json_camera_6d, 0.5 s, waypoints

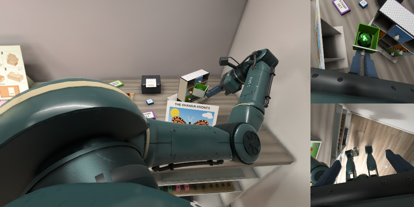R 370 96 124, 0 76 65, 55 54 -64, 110. L 237 -43 584, -50 43 75, 52 -54 66, 10. Base. Head 57 40. Camera 505, 0 -76 -65
{"right": {"position": [0.370, 0.096, 0.124], "rotation": [0.836, -0.356, 0.417, 0.549, 0.542, -0.636], "gripper": 0.110}, "left": {"position": [0.237, -0.043, 0.584], "rotation": [-0.691, -0.721, -0.049, 0.518, -0.541, 0.662], "gripper": 0.010}, "base": [0.000, 0.000, 0.000], "head": [0.988, 0.705]}

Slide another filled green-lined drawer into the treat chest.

{"right": {"position": [0.370, 0.096, 0.124], "rotation": [0.836, -0.356, 0.417, 0.549, 0.542, -0.636], "gripper": 0.110}, "left": {"position": [0.268, -0.031, 0.613], "rotation": [-0.587, -0.808, 0.054, 0.688, -0.464, 0.558], "gripper": 0.000}, "base": [0.000, 0.000, 0.000], "head": [0.987, 0.705]}
